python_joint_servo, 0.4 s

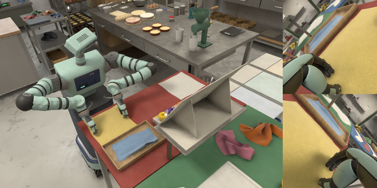R joints 117 65 -111 141 -158 83 -90, 439 -142 852, 0 0 -100, 100 0 0, 28, tips 12 19 104, 18 60 105, 3 60 105. L joints 91 52 -77 135 85 -114 141, 440 75 852, 0 0 -100, -100 0 0, 28, tips 12 -19 104, 18 -59 105, 3 -59 105. Torso joints 153. Base. Camera 1370 -368 1828, -66 43 -62, 59 80 -7
right.servo_j([2.046, 1.143, -1.931, 2.464, -2.758, 1.449, -1.568])
right.gripper.move(0.028)
right.move_thumb(0.012, 0.019, 0.104)
right.move_index(0.018, 0.060, 0.105)
right.move_middle(0.003, 0.060, 0.105)
left.servo_j([1.590, 0.902, -1.350, 2.353, 1.476, -1.996, 2.467])
left.gripper.move(0.028)
left.move_thumb(0.012, -0.019, 0.104)
left.move_index(0.018, -0.059, 0.105)
left.move_middle(0.003, -0.059, 0.105)
torso.move(0.153)
base.move(0.000, 0.000, 0.000)

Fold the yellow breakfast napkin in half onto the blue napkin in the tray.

right.servo_j([2.040, 1.140, -1.933, 2.461, -2.761, 1.447, -1.566])
right.gripper.move(0.021)
right.move_thumb(0.012, 0.025, 0.104)
right.move_index(0.018, 0.055, 0.105)
right.move_middle(0.003, 0.055, 0.105)
left.servo_j([1.585, 0.903, -1.350, 2.348, 1.475, -1.990, 2.459])
left.gripper.move(0.021)
left.move_thumb(0.013, -0.025, 0.104)
left.move_index(0.018, -0.055, 0.105)
left.move_middle(0.004, -0.055, 0.105)
